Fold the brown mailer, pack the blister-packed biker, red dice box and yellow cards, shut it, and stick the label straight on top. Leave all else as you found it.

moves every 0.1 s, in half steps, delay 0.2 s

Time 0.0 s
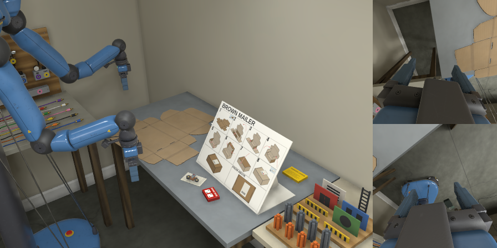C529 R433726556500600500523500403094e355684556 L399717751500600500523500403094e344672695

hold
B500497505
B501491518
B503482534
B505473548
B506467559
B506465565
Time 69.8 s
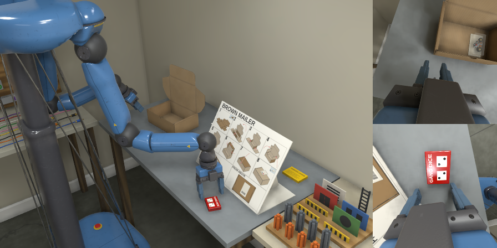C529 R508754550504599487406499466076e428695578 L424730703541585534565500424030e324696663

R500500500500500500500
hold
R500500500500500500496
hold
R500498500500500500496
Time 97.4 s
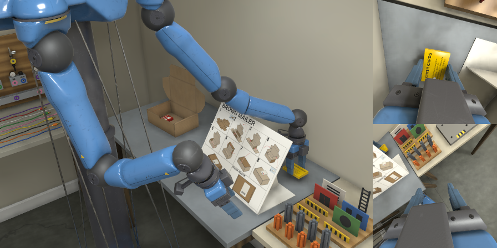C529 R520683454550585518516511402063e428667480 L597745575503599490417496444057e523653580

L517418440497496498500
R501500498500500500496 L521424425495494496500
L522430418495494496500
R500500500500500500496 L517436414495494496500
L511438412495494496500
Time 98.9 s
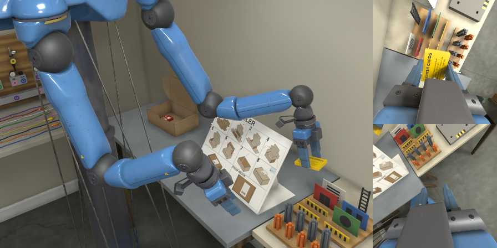C529 R520683454549585518516511402040e428667480 L587695514519596480430499429057e506661561

L410488449492492497500
L409486451492494497500
L408484452495494496500
L406484454495494496500
L406484454494494498500
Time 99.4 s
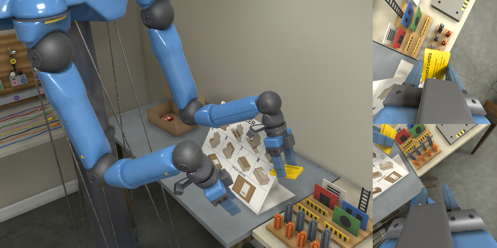C529 R520683454549585518516511402040e428667480 L565692501525594476435498424057e492666561

L406484454494494498500
L406484454494494498500
L413484459494496498500
L446490475
hold
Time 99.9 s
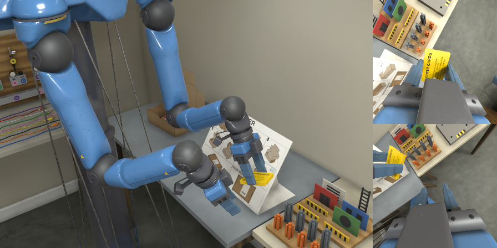C529 R520683454549585518516511402040e428667480 L539687488530592474440497420057e481668563

R502500501 L502500501500500500500
hold
hold
hold
L498498499
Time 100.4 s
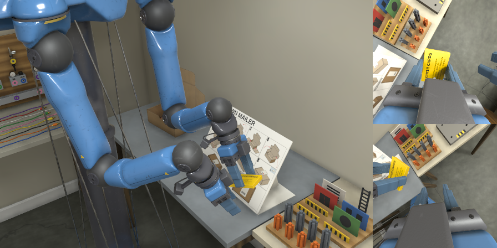C529 R520683454549585518516511402040e428667480 L532686485531591473440496420057e479668563

R498498499
R497498498 L498498499
hold
hold
hold
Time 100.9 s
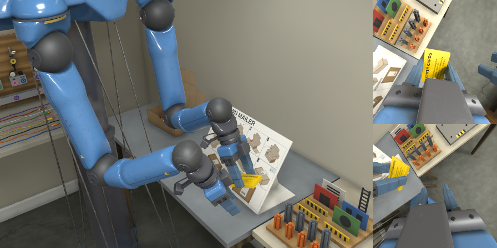C529 R519683454550585518516511402040e428667480 L532686484531591473440496420057e479668563

B499500502
B495502511
B490505524
B484508537
B479510548
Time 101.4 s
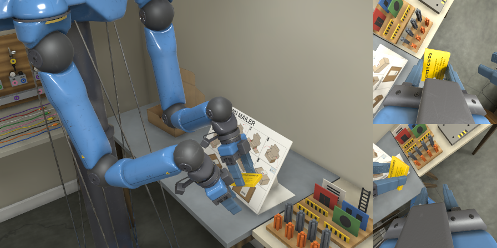C529 R521683457549585519518512402040e428667481 L533686487531591474442496419057e478668564

B474512558
B471514565
B469514570
B468514573
B467514575
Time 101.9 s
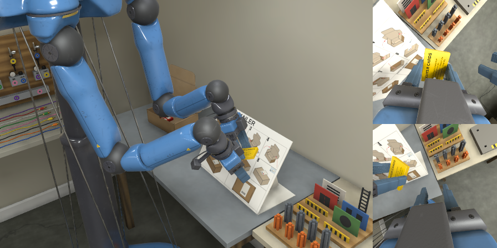C529 R531683498543585530541511409040e436667500 L535686531536591481463496407057e464668593

B468514574
B470513570
B472513564
B475512556
B480509547
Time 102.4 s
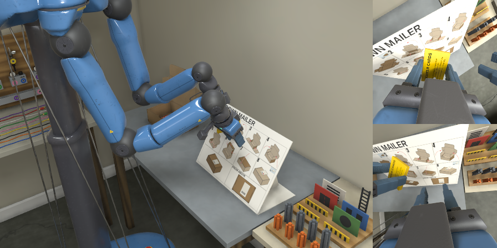C529 R530683546533585540564511424040e438667521 L525686578540591492489496401057e440668618

B485507536
B491505523
B496502510
B498502507
B497507515
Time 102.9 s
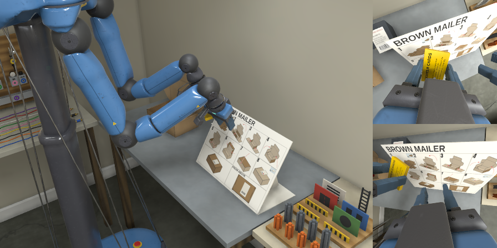C529 R525683566529585544572511432040e437667530 L517686598541591497501496400057e428668627

L500500500 B494513528
B491519540
B488523551
B486527560
B485530567
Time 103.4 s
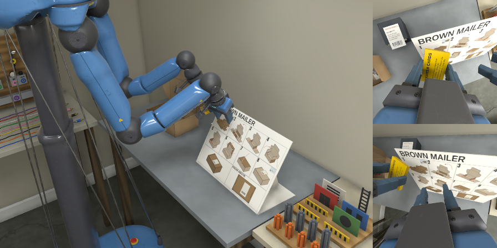C529 R524683584524585547579512440040e439667539 L513686615541591502511497401057e421668635

B484531571
B483531574
B482532574
B483531572
B485529567
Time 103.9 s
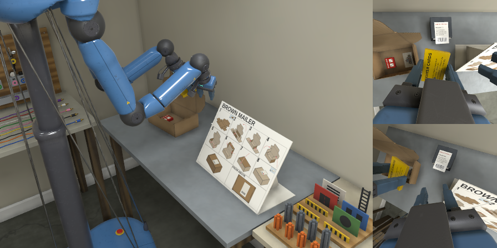C529 R508683637510585552592511463040e438667569 L488686663539591512537496407057e397668657

B486526561
B488523553
B491519542
B494513530
B497507518
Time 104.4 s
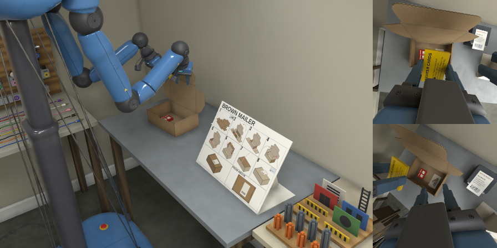C529 R480683679498585552598511486040e429667599 L455686700535591521559496419057e365668672

hold
hold
hold
hold
hold
